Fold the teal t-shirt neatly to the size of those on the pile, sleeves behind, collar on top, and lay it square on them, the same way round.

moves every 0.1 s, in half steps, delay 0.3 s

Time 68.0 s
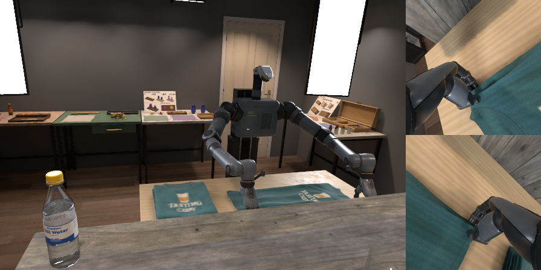C516 R561672528491593536522537410017t517530624i525564625m506564624r486564621e517609609 L708672559491593536479463590017t517470624i525437625m506437625r486437621e694611652

R500498500498500499500t500498500i500502500m500502500r500501500 Lt500502500i500499500m500499500r500499500
R500498500t500495500i500505500m500505500r500505500 L501498498498500499500t500505500i500495500m500495500r500495500
R500498500t500498500i500502500m500502500r500502500 Lt500501500i500499500m500499500r500499500
Rt500494500i500505500m500505500r500505500 L500498500t500506500i501495500m500495500r499494500
R501496498t500498500i500501500m500501500r500501500 L500496500t500501500i500499500m500499500r500499500
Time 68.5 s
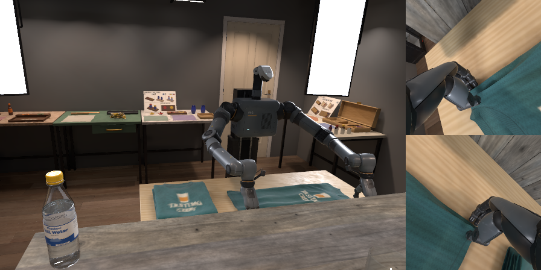C516 R561672528492593536522537410024t517527624i525567625m506567624r486567621e517609609 L708672558491593536479463590024t517473624i525433625m506433625r486433621e694611652

R501496498498500499500t500494500i501505500m500506500r500505500 L501496498t500506500i501494500m500494500r499494500
R501496498t500498500i500501500m500502500r500501500 L501496498498500499500t500501500i500499500m500499500r500499500
R501494498496500499500t500495500i500505500m500505500r500505500 L501494498496500499500t500506500i500495500m500495500r500495500
R501490498494500500500t500499500i500502500m500501500r500502500 L501490498494500498500t500501500i500499500m500499500r500499500
R501486498492500499500t500496500i500504500m500504500r500504500 L501484496492500497500t500505500i500496500m500496500r500496500
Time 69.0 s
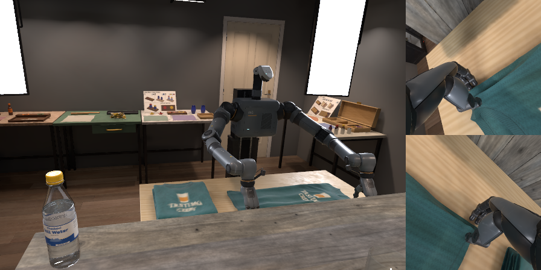C516 R561671527492593535522536409036t516521624i526573625m506573625r485573621e517609609 L708671558492593535479464591035t516479624i526427625m506427625r485427621e695611652

R499480496492500497500t500498500i500501500m500501500r500501500 L501480496492500497500t500501500i500499500m500499500r500499500
R499478496492500497500t500496500i500503500m500503500r500503500 L501478498492500499500t500504500i500496500m500496500r500496500
R501476498492500497500t500498500m500501500 L500478500492500499500t500501500i500499500m500499500r500499500
R500474500492500497500t500497500i500503500m500503500r500503500 L499476502491500497500t500503500i500497500m500497500r500497500
R499472504490500499500 L499472504489500496500i500499500m500499500r500499500
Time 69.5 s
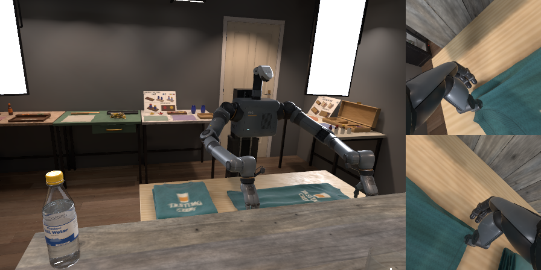C516 R562666526493596528523529407044t516516624i526577625m506577625r485577621e513608610 L708666557493596528478471593043t516483624i526423625m506423625r485423621e697611655

R497470508488500498500i500502500m500502500r500502500 L499470508488500498500t501503500i500498500m500498500r500497500
R499466510487500495500t501498500 L497466509488500498500t501501500r500499500
R498464512487500495500m500501500e466500520 L498462512488500498500t500502500i500498500m500498500r500498500
R495462513488500498500i500502500m500502500r500502500e469500517 L497460514488500498500e524494534
R494458517488500498500t500499500 L495458515488500498500t500502500i500498500m500498500r500498500
